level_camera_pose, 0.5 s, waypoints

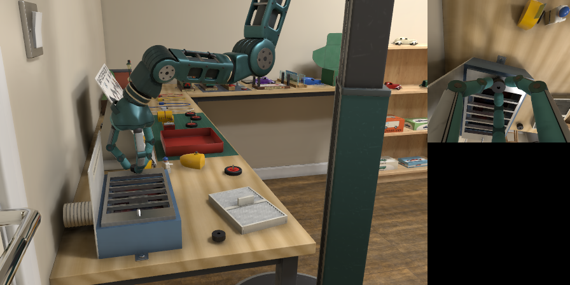R -184 313 816, 1 100 0, 100 -1 -6, 25, tips 0 -21 150, 19 11 151, -18 10 151. Base. Camera 401, 0 30 95, 100 0 0
R454578454501600500600499494025t500500500i500500500m500500500 B500500500

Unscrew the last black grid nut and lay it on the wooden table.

R454578454500600499541499409038t500494502i505503501m495503500
